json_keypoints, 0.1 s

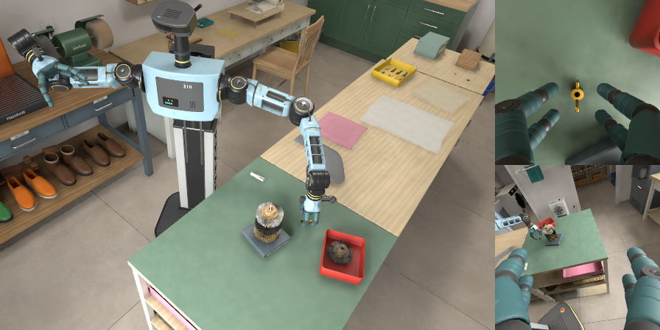R 416 -286 505, 44 78 -44, 78 -58 -25, 112, tips 19 -66 131, 19 66 131, -19 66 131, -19 -66 131. L 410 589 39, 0 0 -100, 99 15 0, 44, tips 19 30 131, 19 -30 131, -19 -30 131, -19 30 131. Base. Camera 1349 393 1158, -73 -5 -68, -13 99 7
{"right": {"points": [362.7, -379.4, 557.8, 364.3, -247.7, 520.8, 466.8, -323.8, 488.4], "thumb": [18.6, -65.8, 131.2], "index": [18.6, 65.7, 131.2], "middle": [-18.6, 65.7, 131.2], "ring": [-18.6, -65.7, 131.2]}, "left": {"points": [410.2, 588.7, 159.2, 441.9, 593.5, 39.3, 379.0, 583.7, 39.2], "thumb": [18.6, 30.0, 130.8], "index": [18.6, -29.8, 131.2], "middle": [-18.6, -30.3, 130.9], "ring": [-18.6, 30.4, 130.9]}, "base": [0.0, 0.0, 0.000]}

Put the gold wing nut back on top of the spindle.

{"right": {"points": [362.7, -379.2, 557.7, 364.3, -247.4, 520.7, 466.8, -323.6, 488.5]}, "left": {"points": [410.0, 588.6, 155.4, 436.5, 592.4, 35.4, 383.7, 584.6, 35.3], "thumb": [18.6, 25.2, 130.8], "index": [18.6, -24.8, 131.2], "middle": [-18.6, -25.4, 130.9], "ring": [-18.6, 25.5, 130.9]}}
